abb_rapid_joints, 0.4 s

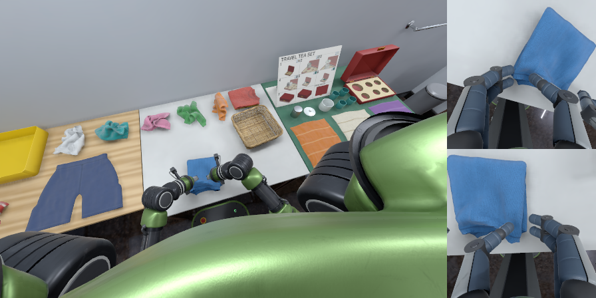R joints -30 -28 137 28 -78 114, 304 -51 874, 27 0 -96, 4 -100 1, 25, tips 0 -21 145, 12 20 147, -12 20 147. L joints -21 -37 142 28 -68 120, 296 101 878, 27 0 -96, 28 -96 7, 24, tips 0 21 145, 12 -20 146, -12 -20 146. Torso joints 618. Base. Camera 89 -17 1603, 42 -12 -90, -27 -96 0
T_ROB_R: MoveAbsJ [-30.3,-27.8,137.4,28.5,-78.2,114.1], vmax, fine, tool0;
T_ROB_R: g_MoveTo 24.5;
T_ROB_R: Set_thumb [0.0,-21.2,145.3];
T_ROB_R: Set_index [11.5,20.4,146.5];
T_ROB_R: Set_middle [-11.5,20.4,146.7];
T_ROB_L: MoveAbsJ [-21.1,-36.7,141.6,27.9,-67.5,120.4], vmax, fine, tool0;
T_ROB_L: g_MoveTo 23.8;
T_ROB_L: Set_thumb [0.0,20.9,145.5];
T_ROB_L: Set_index [11.5,-20.2,146.5];
T_ROB_L: Set_middle [-11.5,-19.9,146.4];
Set_torso [617.9];
Set_base [0.0,0.0,0.0];

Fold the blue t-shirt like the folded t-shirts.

T_ROB_R: MoveAbsJ [-20.7,-12.5,128.9,37.6,-99.0,111.5], vmax, fine, tool0;
T_ROB_R: g_MoveTo 24.8;
T_ROB_R: Set_thumb [0.0,-21.9,145.7];
T_ROB_R: Set_index [11.5,20.7,146.6];
T_ROB_R: Set_middle [-11.5,20.7,146.8];
T_ROB_L: MoveAbsJ [-16.0,-22.0,136.4,25.7,-79.3,136.3], vmax, fine, tool0;
T_ROB_L: g_MoveTo 24.1;
T_ROB_L: Set_index [11.5,-19.8,146.4];
T_ROB_L: Set_middle [-11.5,-20.0,146.3];
Set_base [0.0,-0.1,0.0];
